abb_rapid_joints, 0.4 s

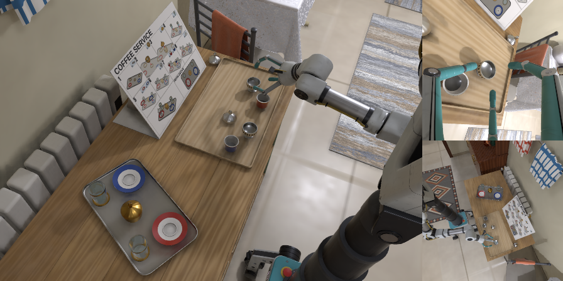R joints -22 13 18 110 -1 -48 87, 418 -554 95, 62 -38 -69, -16 -92 36, 76, tips 0 -44 199, 39 22 199, -38 22 199. Torso joints 514. Base. Camera 263 473 1049, 18 -57 -80, -93 -37 5
MoveAbsJ [-22.4,12.8,18.0,109.9,-0.7,-48.1,86.6], vmax, fine, tool0;
g_MoveTo 75.8;
Set_thumb [0.0,-44.5,199.0];
Set_index [38.5,21.9,199.1];
Set_middle [-38.1,22.3,199.3];
Set_torso [514.0];
Set_base [0.0,0.0,0.0];

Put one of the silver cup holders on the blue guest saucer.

MoveAbsJ [-17.8,13.7,17.4,102.3,-0.6,-44.9,85.9], vmax, fine, tool0;
Set_index [38.6,21.9,199.0];
Set_middle [-38.1,22.4,199.2];
Set_base [0.0,0.1,0.0];
